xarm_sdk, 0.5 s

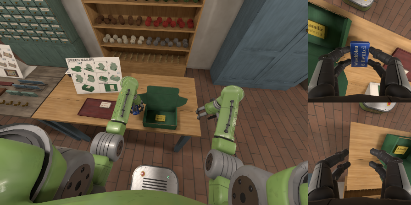R 481 -267 159, 8 14 -99, -18 97 13, 50, tips 18 -33 146, 18 33 147, -18 33 147, -18 -33 147. L 496 186 124, 0 1 -100, -34 94 1, 40, tips 18 28 146, 18 -28 146, -18 -28 146, -18 28 146. Base. Camera 104 8 807, 56 7 -82, 12 -99 0
right.set_servo_cartesian([481.3, -266.7, 159.4, 172.7, 6.2, -170.1])
right.set_gripper_position(337)
right.move_thumb(18.4, -33.0, 146.3)
right.move_index(18.4, 33.1, 146.6)
right.move_middle(-18.4, 32.6, 146.7)
right.move_ring(-18.4, -33.0, 146.8)
left.set_servo_cartesian([496.4, 186.1, 123.7, 179.5, 0.2, -160.3])
left.set_gripper_position(267)
left.move_thumb(18.3, 27.6, 146.4)
left.move_index(18.4, -28.1, 146.2)
left.move_middle(-18.4, -28.0, 146.0)
left.move_ring(-18.4, 27.8, 146.2)
base.move(0.0, 0.0, 0.0)

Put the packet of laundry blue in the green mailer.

right.set_servo_cartesian([481.6, -267.0, 159.2, 172.7, 6.2, -170.1])
right.set_gripper_position(336)
right.move_index(18.4, 32.8, 146.5)
right.move_middle(-18.4, 32.5, 146.7)
right.move_ring(-18.4, -32.4, 146.8)
left.set_servo_cartesian([502.5, 44.5, 114.3, 180.0, 0.1, -177.4])
left.set_gripper_position(166)
left.move_thumb(18.3, 18.7, 143.9)
left.move_index(18.4, -15.4, 142.7)
left.move_middle(-18.4, -15.4, 142.5)
left.move_ring(-18.4, 15.0, 142.7)
base.move(-0.1, -0.1, 0.0)
